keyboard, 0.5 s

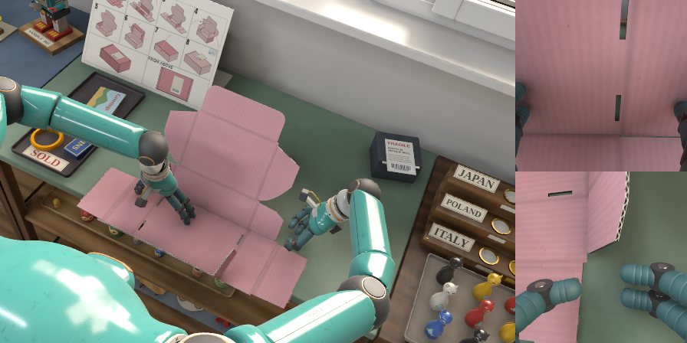R 203 1079 695, -54 84 5, 36 18 91, 30, tips 0 -24 130, 12 23 130, -12 23 131. L -106 1084 769, 8 99 11, -88 1 48, 126, tips 0 76 145, 12 -74 146, -12 -74 146. Base. Camera 1861, 9 77 63, 99 -11 0

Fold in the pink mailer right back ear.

R> a51 r2 w15 k4 e1 j4 x1 L> x8 index 0 1 1
